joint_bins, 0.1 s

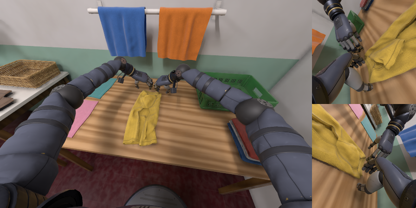R joints 81 12 -79 62 84 -51 -38, 686 45 72, 34 -3 -94, 20 98 4, 45, tips 15 17 124, 21 77 126, 4 77 125, -12 78 122, -28 79 109. L joints 82 29 -79 48 114 -65 -82, 714 177 67, 30 -2 -96, -4 100 -3, 71, tips 15 -4 125, 21 -90 125, 4 -89 125, -12 -88 121, -28 -90 108. Torso joints 568. Base. Head 8 45. Camera 131 12 502, 70 10 -71, 14 -99 0

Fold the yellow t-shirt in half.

127 122 129 118 128 131 118 116 128 127 128 128 128 128 128 128 128 128 128 128 128 128 128 126 129 129 127 127 132 126 135 128 126 128 128 130 128 128 130 128 128 129 128 128 129 128 128 128 128 128 128 128
